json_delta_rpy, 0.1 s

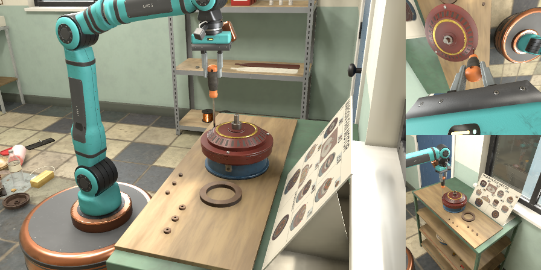R 601 -164 287, 1 0 -100, -100 -3 -1, 31. Base. Camera 832 -1323 620, -21 89 -41, 98 21 -4

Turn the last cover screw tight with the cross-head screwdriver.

{"arm": {"position": {"x": 0.1, "y": 0.1, "z": -0.4}, "grip": 0.00}}
